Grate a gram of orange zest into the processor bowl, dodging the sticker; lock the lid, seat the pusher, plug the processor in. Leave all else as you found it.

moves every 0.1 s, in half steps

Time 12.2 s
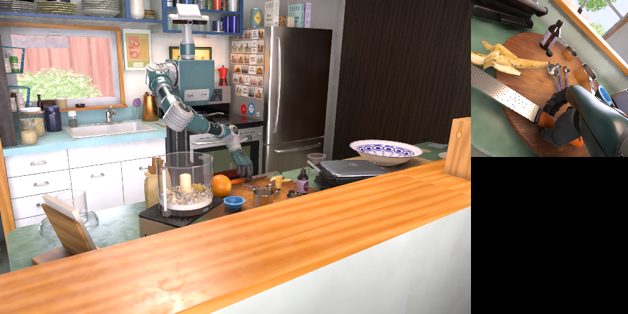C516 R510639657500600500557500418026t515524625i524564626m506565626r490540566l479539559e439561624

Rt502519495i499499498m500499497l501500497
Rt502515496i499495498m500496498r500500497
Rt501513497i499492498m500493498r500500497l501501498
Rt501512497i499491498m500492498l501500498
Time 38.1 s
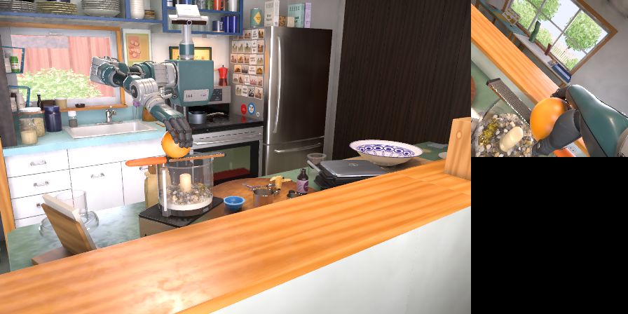C516 R454567530520596481571473435082t515494625i521590626m504592626r488589622l472591608e372516615

hold
hold
hold
hold
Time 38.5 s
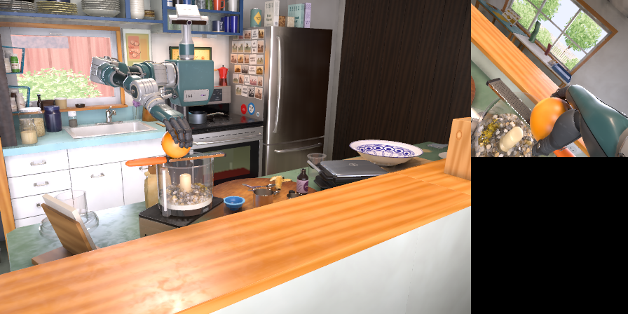C516 R454567530520596481571473435082t515494625i521590626m504592626r488589622l472591608e372516615

hold
hold
hold
hold
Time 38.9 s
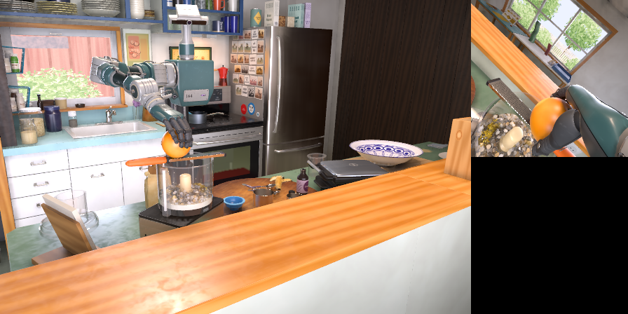C516 R454567530520596481571473435082t515494625i521590626m504592626r488589622l472591608e372516615

hold
hold
hold
hold
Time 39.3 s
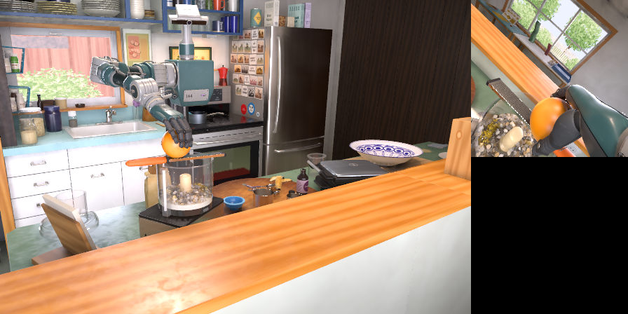C516 R454567530520596481571473435082t515494625i521590626m504592626r488589622l472591608e372516615

hold
hold
hold
hold
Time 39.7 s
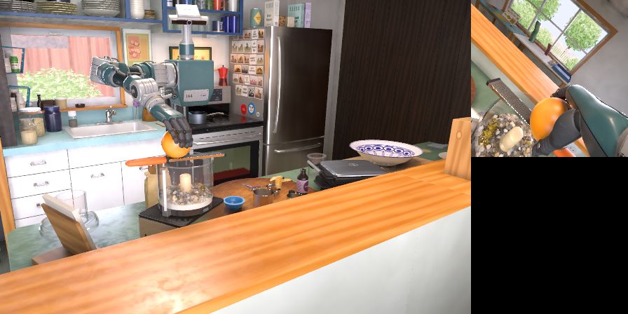C516 R454567530520596481571473435082t515494625i521590626m504592626r488589622l472591608e372516615

hold
hold
R507494507501500498500
R517490514502500497500
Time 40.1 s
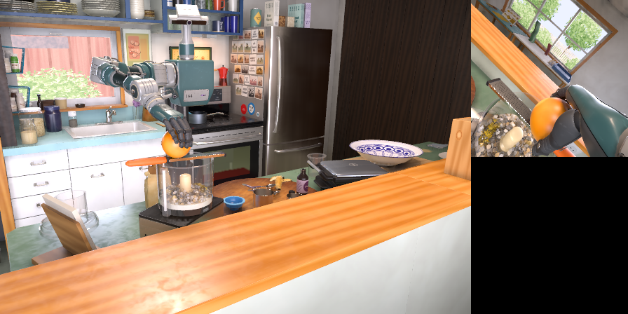C516 R454567530520596482570473434082t515494625i521590626m504592626r488589622l472591608e372516615

R547488531504498493500
R574488547506498492500
R586492555507500493500e534484489
R578498552507500493500e533484491
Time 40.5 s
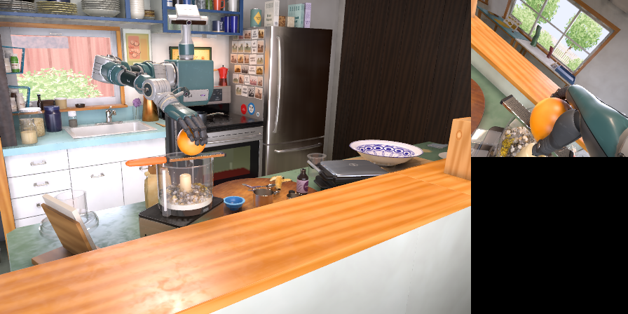C516 R465566536525596486570472434082t515494625i520590626m504592626r488589622l472591608e376513613

R549504535
R516508516501500498500
R487504498t498521502i499485500r502495500
R472502488
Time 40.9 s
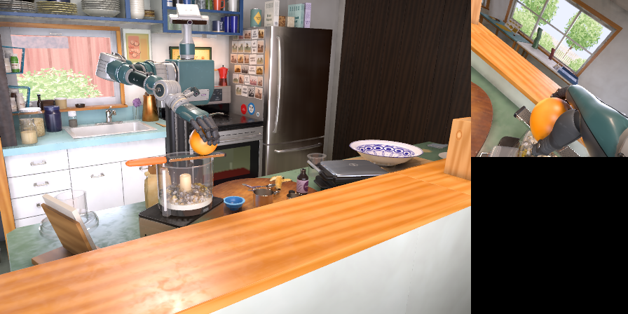C516 R473567541527595488569472433082t515495625i520590626m504592626r488589622l472591608e378512613

R463502483
R462502482
R462502482
R460502481
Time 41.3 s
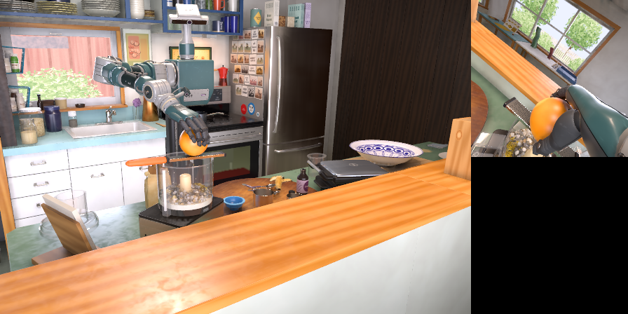C516 R466567537528595489569472433081t515496625i521590626m504592626r488589622l472591608e375516613

R460502481
R460502481
R458502480e494508501
R463500483e493510503
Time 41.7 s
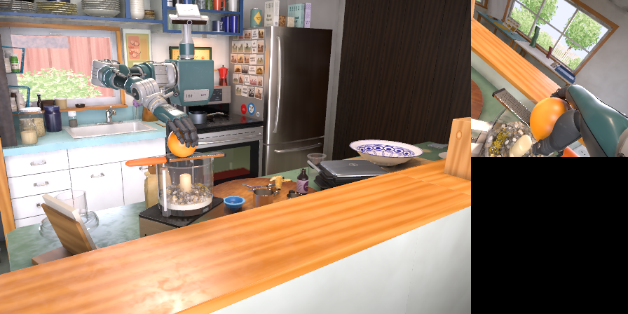C516 R457566532528595489569472433080t515496625i521590626m504592626r488589622l472591608e372518614

R483496493502502501500e501506498
R507490507504502498500e507496497
R543488529505500496500
R574488547504500493500t500520502
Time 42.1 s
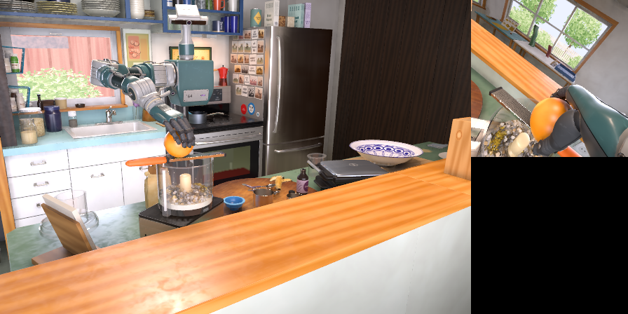C516 R458566532529595491568473432081t513496624i521590626m504592626r488589622l472591608e373517614

R586492555506500492500
R577500551507500493500
R549506535505500496500
R517506514e513502494
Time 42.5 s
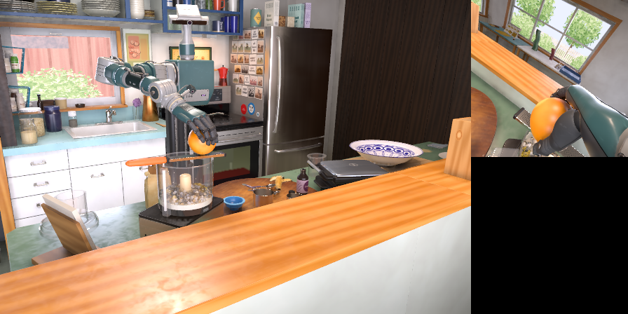C516 R474567541533594495567473431080t514496625i521590626m504592626r488589622l472591608e378515612

R488504499501500498500e497508501
R471502490e493512500
R463502483
R463502480
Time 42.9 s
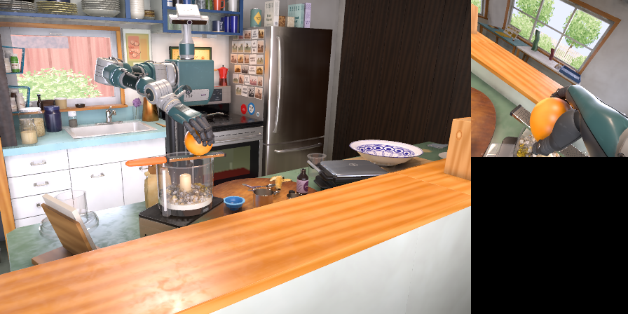C516 R470567539535594496566473431080t515496625i521590626m504592626r488589622l472591608e376517613

R462502482
R460502481499500502500
R460502481
R460502481
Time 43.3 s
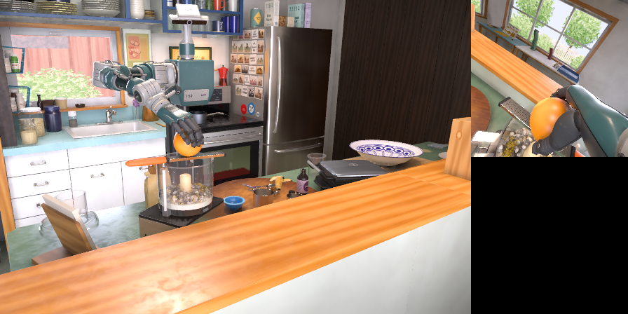C516 R461566534535594496567472431080t516496625i521590626m504592626r488589622l472591608e374520614

R460502481
R465500484
R483496493500500500500
R507490507503500499500
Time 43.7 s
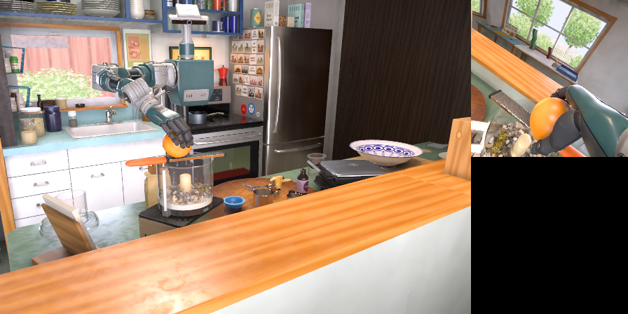C516 R455566530535594496567473431080t516496625i521590626m504592626r488589622l472591608e372522614

R543490529505500496500e512490496
R573490546506500494500e518488495
R583492555507500493500e527488489
R578498552507500493500e528488490
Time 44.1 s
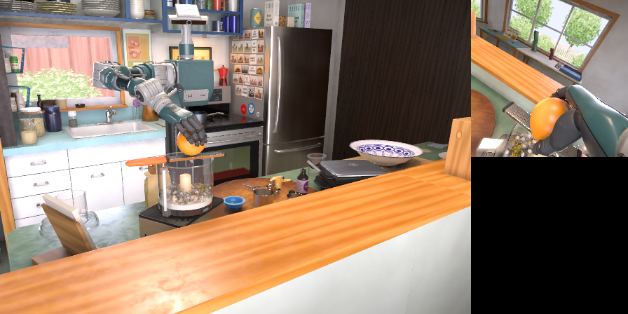C516 R467565537538592501565474429080t515496625i521590626m504592626r488589622l472591608e375519613

R550504533
R517508514501500498500
R488504499501500498500
R471502490i499485500r500495500
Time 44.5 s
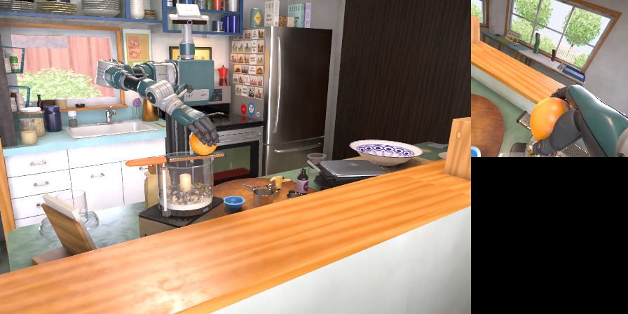C516 R474567541541591503565473429080t515496625i521590626m504592626r488589622l472591608e377519612

R463502483
R462502482
R461502479
R460502481
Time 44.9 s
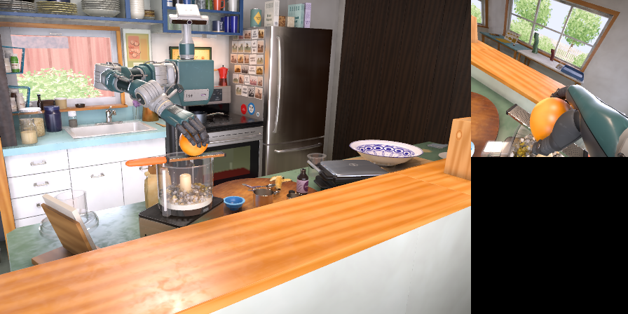C516 R466566537541591503565473429080t515496625i521590626m504592626r488589622l472591608e375521613

R460502481
R460502481
R460502481
R462502482
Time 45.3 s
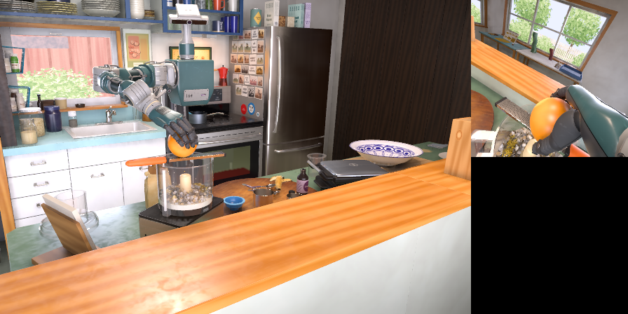C516 R457566532541591503565474429080t515496625i521590626m504592626r488589622l472591608e373524613

R475502491
hold
hold
hold
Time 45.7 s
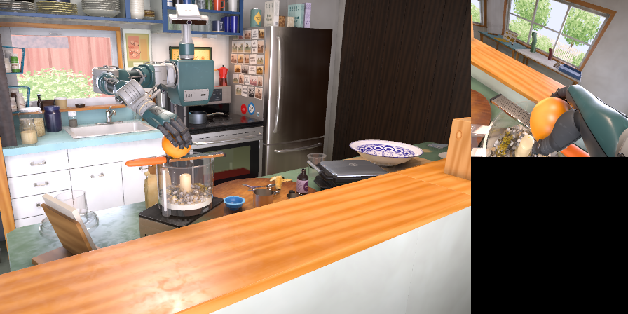C516 R454566530541591503565474429080t515496625i521590626m504592626r488589622l472591608e373524614

Rt497520502
hold
hold
hold
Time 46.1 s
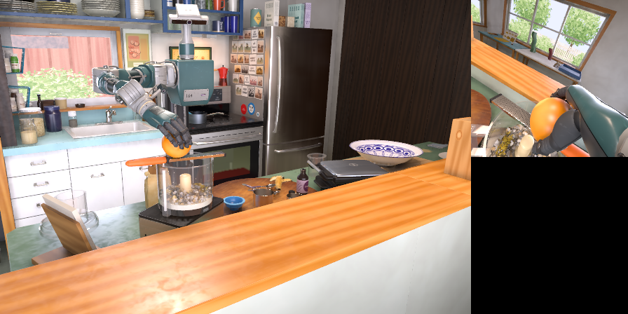C516 R454566530541591503565474429080t515496625i521590626m504592626r488589622l472591608e373524614

hold
hold
hold
hold
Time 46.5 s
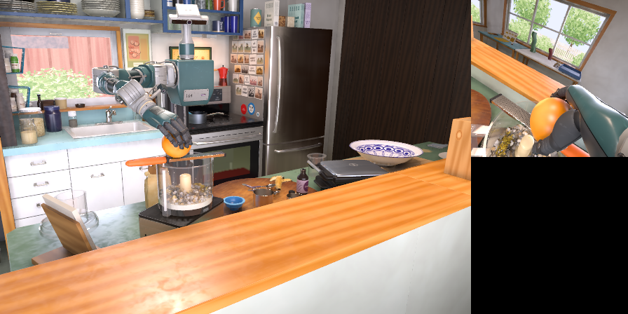C516 R454566530541591503565474429080t515496625i521590626m504592626r488589622l472591608e373524614

R504496508500500500500e506496499
R516490513501500498500e507492497
R545490530505500496500e511492495
R573490546508500496500e518490495
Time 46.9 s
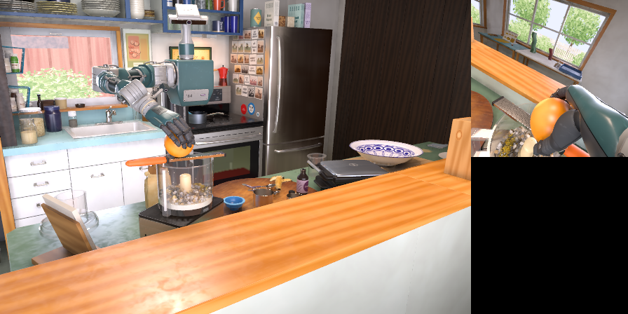C516 R458566532542591505564474428080t513496624i521590626m504592626r487589622l472591608e373523613

R586494555507498500500e529486488
R579498550507496504500e537486488
R552504534e527494492
R517508514e512504496
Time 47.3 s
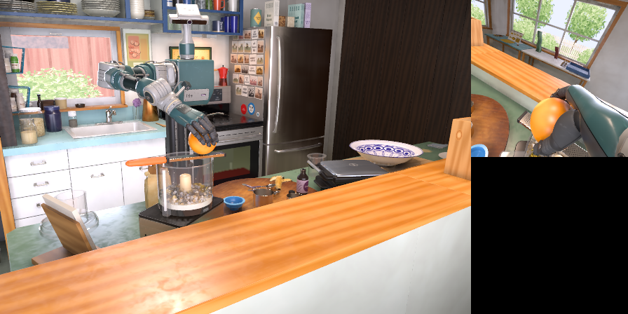C516 R475566542541591510566478428080t513496624i521590626m504592626r487589622l472591608e379520611

R485504497499500502500
R470502487
R465502484t500520502
R463502483
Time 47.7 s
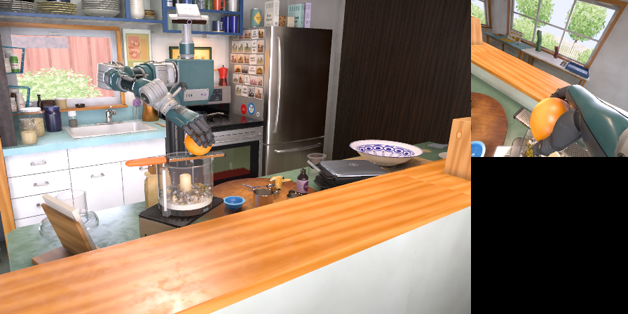C516 R471566540540591510566478428080t514496625i521590626m504592626r488589622l472591608e378521612

R460502481
R460502481
R460502481
R460502481
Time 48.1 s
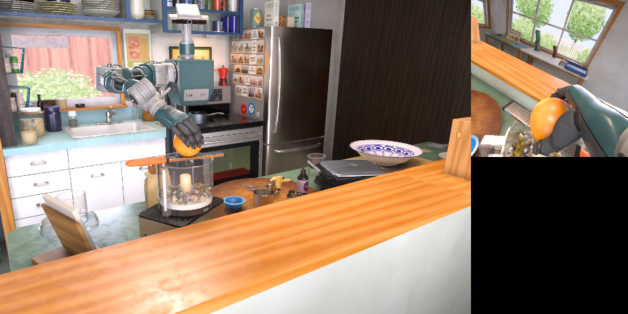C516 R461566534541591510566478428080t515496625i521590626m504592626r488589622l472591608e377523612

R460502481
R463502483
R483496493502500501500
R506492509502498504500e512488496
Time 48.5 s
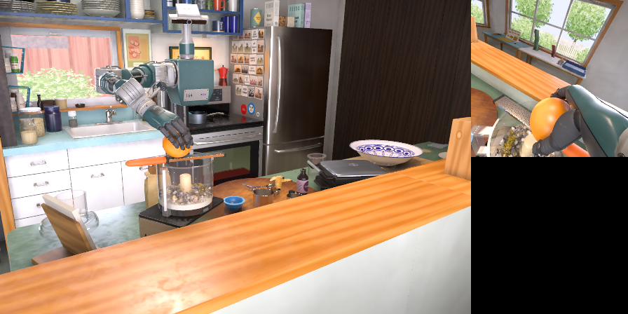C516 R455566530540591511566479428080t515496625i521590626m504592626r488589622l472591608e376524612

R543490529504496505500e519480493
R574490547506496506500
R588494556506496509500
R579500550506496509500
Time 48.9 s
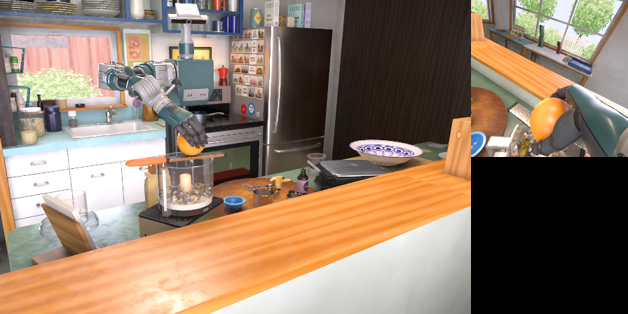C516 R467566538535592516569486429080t514496624i521590626m504592626r487589622l472591608e381520611

R550504533
R516508516502500501500
R487506498
R470502487
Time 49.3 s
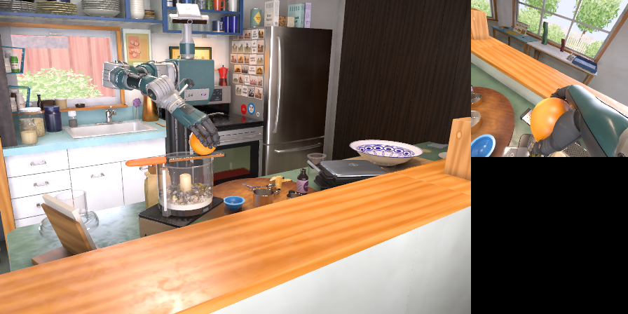C516 R474566542534592518570488430080t514496625i521590626m504592626r487589622l472591608e384520610

R462502482e501504498
R460502481
R460502481
R460502481
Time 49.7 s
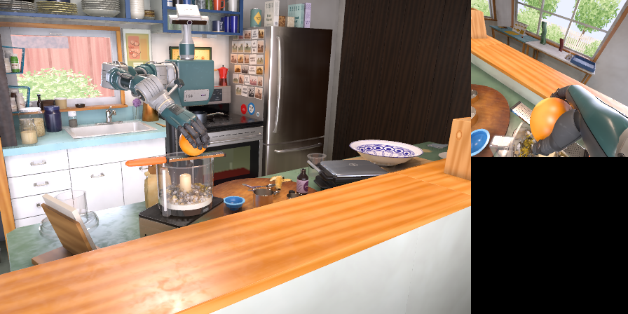C516 R466566537534592518570488430080t515496625i521590626m504592626r488589622l472591608e382520611

R460502481
R460502481
R458502480
R463502483
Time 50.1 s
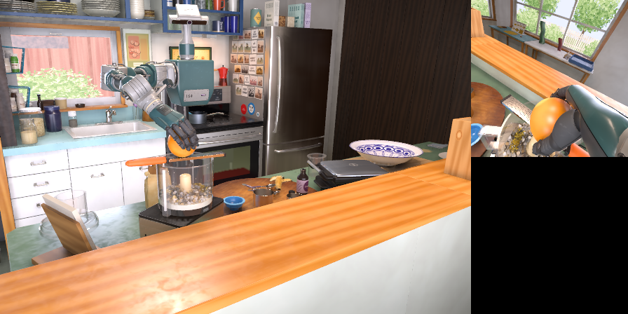C516 R457566532534592518570488429080t515496625i521590626m504592626r488589622l472591608e382522611

R482496495501500503500
R506492509501498506500
R543490529503496507500
R574490547506496506500e528482494
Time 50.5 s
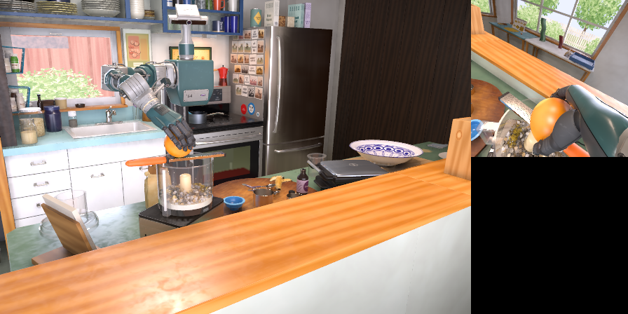C516 R458566532531593520571491430080t514496624i521590626m504592626r487589622l472591608e383521610

R586494555507496507500e540480491
R579500550506496509500e543484493
R550506533
R517506514
